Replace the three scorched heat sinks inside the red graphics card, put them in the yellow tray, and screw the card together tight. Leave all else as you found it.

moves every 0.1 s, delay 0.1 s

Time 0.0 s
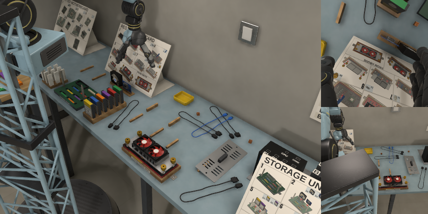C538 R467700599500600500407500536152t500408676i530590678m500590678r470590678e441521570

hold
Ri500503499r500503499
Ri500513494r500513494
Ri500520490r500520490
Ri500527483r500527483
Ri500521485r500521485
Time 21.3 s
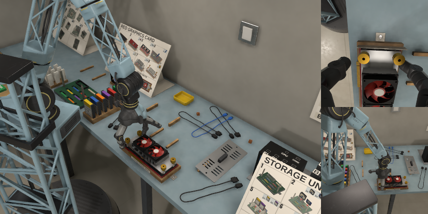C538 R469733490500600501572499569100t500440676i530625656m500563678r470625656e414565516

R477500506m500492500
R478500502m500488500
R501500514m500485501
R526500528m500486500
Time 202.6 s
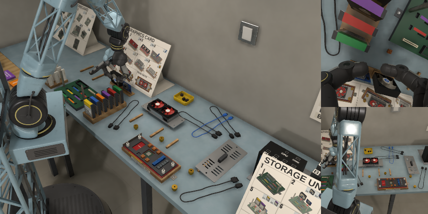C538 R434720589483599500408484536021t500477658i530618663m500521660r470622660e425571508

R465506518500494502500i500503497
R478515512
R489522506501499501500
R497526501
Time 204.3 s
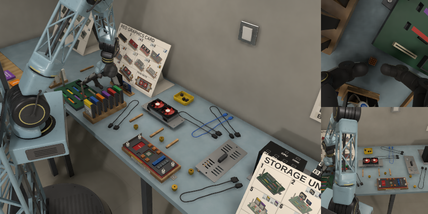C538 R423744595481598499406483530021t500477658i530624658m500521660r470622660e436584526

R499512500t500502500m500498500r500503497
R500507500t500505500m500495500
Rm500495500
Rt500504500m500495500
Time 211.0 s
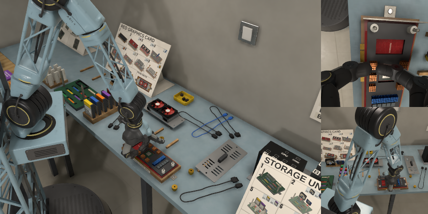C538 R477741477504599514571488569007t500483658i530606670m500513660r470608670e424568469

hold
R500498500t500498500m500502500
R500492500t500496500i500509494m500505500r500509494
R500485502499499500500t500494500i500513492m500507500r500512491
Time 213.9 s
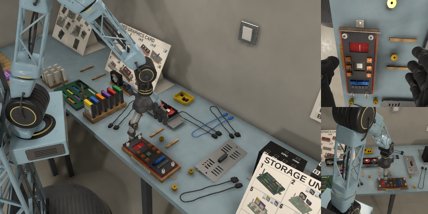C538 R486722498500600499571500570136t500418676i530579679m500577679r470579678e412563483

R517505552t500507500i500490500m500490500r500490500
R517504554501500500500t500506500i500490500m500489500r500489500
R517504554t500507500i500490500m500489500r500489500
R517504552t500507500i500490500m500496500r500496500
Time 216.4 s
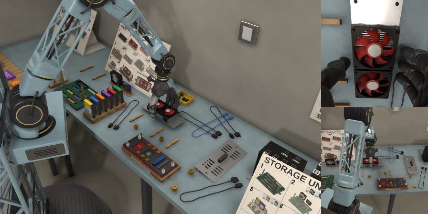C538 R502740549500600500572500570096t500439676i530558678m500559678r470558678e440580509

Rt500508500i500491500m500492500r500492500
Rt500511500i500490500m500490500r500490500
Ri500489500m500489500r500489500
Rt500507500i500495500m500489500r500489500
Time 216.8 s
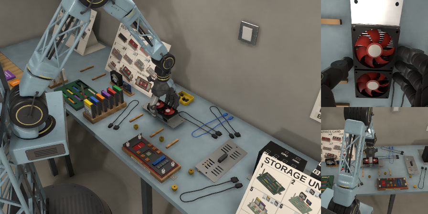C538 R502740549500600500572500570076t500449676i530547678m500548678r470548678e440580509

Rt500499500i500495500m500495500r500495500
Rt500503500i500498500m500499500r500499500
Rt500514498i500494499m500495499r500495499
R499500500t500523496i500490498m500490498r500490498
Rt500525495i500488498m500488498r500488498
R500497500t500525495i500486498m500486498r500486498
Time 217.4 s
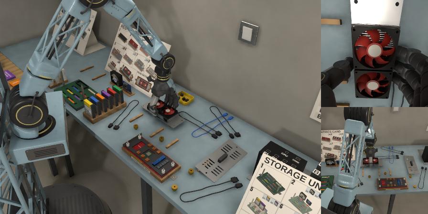C538 R502740549500600500572500570070t500451676i530545678m500545678r470545678e440580509

R500494500
R500492500
R500492500
hold
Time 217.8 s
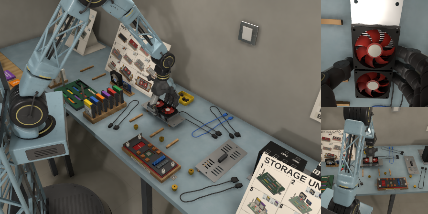C538 R502738549500600500572500570070t500451676i530544678m500544678r470544678e439579508

R500496500
hold
hold
R499493496
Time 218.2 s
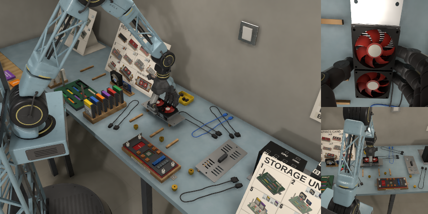C538 R502737549500600500572500570070t500451676i530544678m500544678r470544678e439579508

R498486491
R496483480
R495484470
R494485465
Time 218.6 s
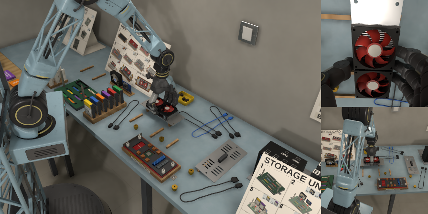C538 R501732541500600501572499570070t500451676i530544678m500544678r470544678e434575503

R494485464
R493487464
R494489463
R493491463
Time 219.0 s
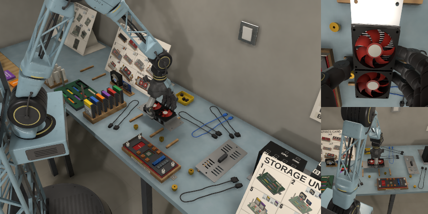C538 R498727528500600501572499570070t500451676i530544678m500544678r470544678e429571496

R493493463
R494496463
R494498462
R494499462
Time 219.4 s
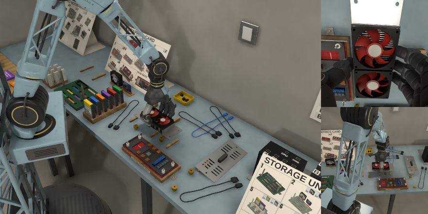C538 R496725512500600501572499570070t500451676i530544678m500544678r470544678e424568489

R493500462499500501500
R493500462
R493500462
R493500462
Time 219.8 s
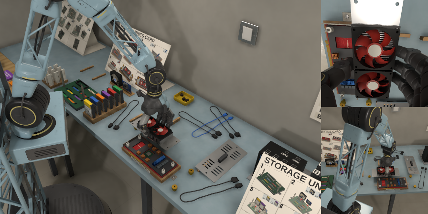C538 R493726496500600501572500570070t500451676i530544678m500544678r470544678e421566483

R493500463
R493501464
R494502467
R497505478
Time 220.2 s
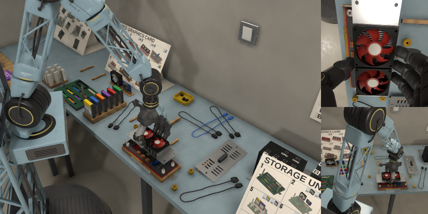C538 R490727478500600501572500570070t500451676i530544678m500544678r470544678e419566477

R498507489
R499504496
hold
hold
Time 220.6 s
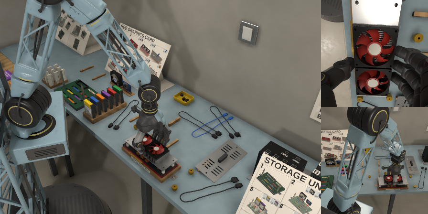C538 R489729475499600500572500570070t500451676i530544678m500544678r470544678e421566476

R500499501
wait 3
R499498500
R499499500
R499501500
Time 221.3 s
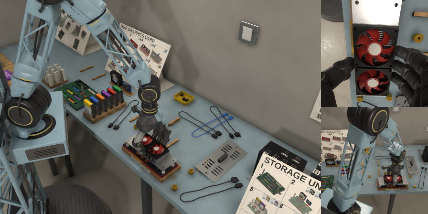C538 R489729475499600500572500570070t500451676i530544678m500544678r470544678e421566476

R500503500
R500504500
R500503500
R499503500
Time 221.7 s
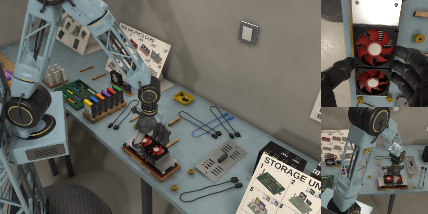C538 R489731475499600500572500570070t500451676i530544678m500544678r470544678e423567476

R500502500
R502501500
hold
R498499500
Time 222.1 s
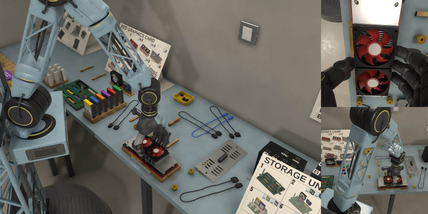C538 R489732475499600500572500570070t500451676i530544678m500544678r470544678e424568476

R496500500500500499500
R498500500
R501500500
R501501500
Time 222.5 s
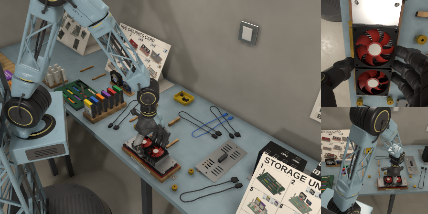C538 R489733475500600500572500570070t500451676i530544678m500544678r470545678e423567476

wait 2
R500501500t500519497i500490499m500490499r500490499
Rt500506500i500496500m500497500r500496500
R500500500t500499500i500501500m500501500r500501500
hold
Ri500501500m500501500r500501500
R500500500t500499500i500501500m500501500r500501500
R500494500t500498500i500503500m500503500r500503500
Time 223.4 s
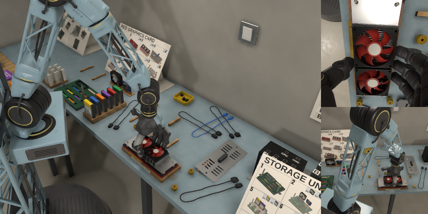C538 R489733475500600500572500570074t500449676i530546678m500546678r470546678e424567475

R501488499t500494500i500508500m500508500r500508500
R505481495t500489500i500510500m500510500r500510500
R510476490t500491500i500509500m500509500r500509500
R513476486t500496500
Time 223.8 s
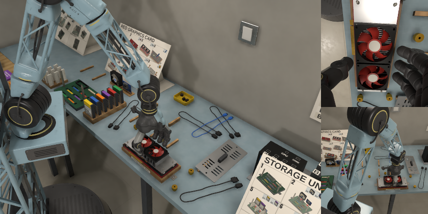C538 R490727474500600500572500570090t500441676i530554678m500554678r470555678e418565475

R513479486i500503500
R511485489
R508489493
R504495496
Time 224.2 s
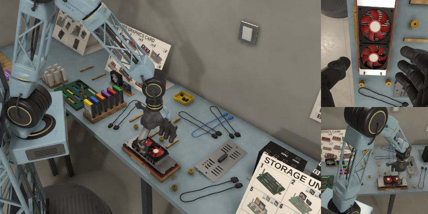C538 R495719469500600500572500570095t500439676i530558678m500558678r470558678e416565474

hold
R500500500
hold
Ri500501500m500501500r500501500
Rt500495501i500510500m500505501r500510500
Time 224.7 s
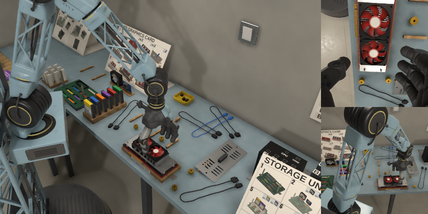C538 R496718468500600500572500570095t500439676i530558678m500558678r470558678e416565474

Rt500486503i500529498m500516502r500529498
Rt500477502i500546491m500525501r500543493
Rt500475499i500548484m500525499r500551481
Rt500483498i500534483m500516498r500532485
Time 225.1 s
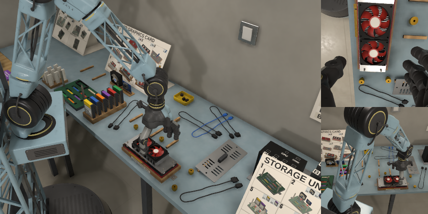C538 R496718468500600500572500570134t500422679i530597674m500579680r470595675e416565474

Rt500489497i500518487r500518488
Ri500509492r500509492
Rt500497499i500505496
R500501499t500501500m500499500r500504497
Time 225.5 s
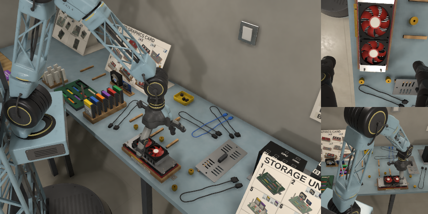C538 R496718468500600500572500570152t500408676i530623658m500590678r470622659e416565474

R503503495500502500500t500506500m500495500
R506506489500505500500t500509500m500492500
R510511480500509500500t500510500m500490500
R513515473500512500500t500510499m500490499
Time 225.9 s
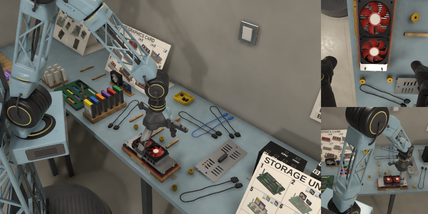C538 R497719466500600500574500567148t500414676i530625657m500585679r470625656e418565473

R517519467500515500500t500509499m500490499
R520521463500516500500t500507500m500490500
R521522461499517500500t500506500m500490500
R520522462499517500500t500506500m500489500
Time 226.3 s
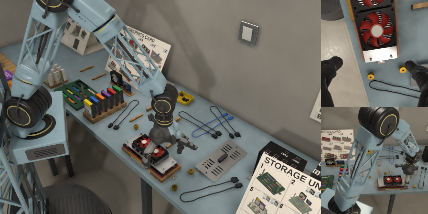C538 R504727453499600501586500551123t500425676i530625657m500571678r470625657e429571468

R517519467500515499500t500507500m500489500
R514516472500512499500t500508500m500489500e522514493
R511511479499509499500t500508500m500489500e516511497
R508508487499506499500t500509500m500489500
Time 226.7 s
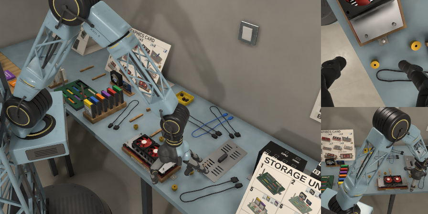C538 R511735438499600501595501530103t500432676i530625657m500558678r470625657e441578463

R503504493t500509500m500489500
Rt500509500m500489500
R500499500500500500500t500509500m500489500
Rt500509500m500488500
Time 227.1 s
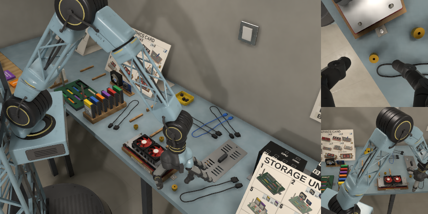C538 R514738435500600500597500525077t500443676i530625657m500543678r470625657e443580462

R500500500t500509500m500488500
Rt500510500m500489500
Rt500511500m500495500
R500503500t500512500m500496500
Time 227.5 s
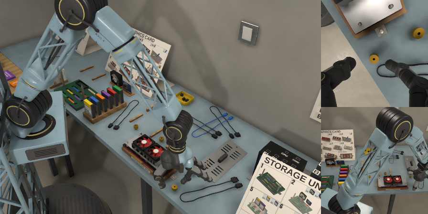C538 R514738435500600500597500525052t500453676i530625657m500529678r470625657e443580462

R499510500t500512500
R499515500t500512500
R500516500499500499500t500502499m500497499
R500511500t500504499i500497502m500490498r500496503e508505505
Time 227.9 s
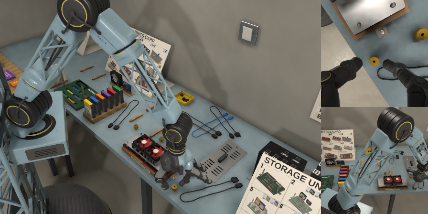C538 R513741434500600500597500525038t500465676i530625657m500527678r470625657e446582461

R500505501500500500500t500503500i500500499m500497500r500499500
R499501500t500507500i500501499m500497501r500501499
Rt500509500m500497501
Rt500511500
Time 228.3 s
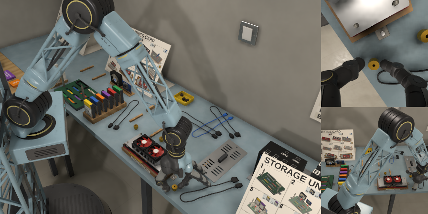C538 R513744434500600500597500524028t500470676i530624657m500521678r470623658e448583463

Rt500502500i500499501m500495499r500499501
Rt500504498i500494505m500490497r500494505
Rt500506497i500493506m500487495r500493506
R500496501i500492506m500489496r500492506
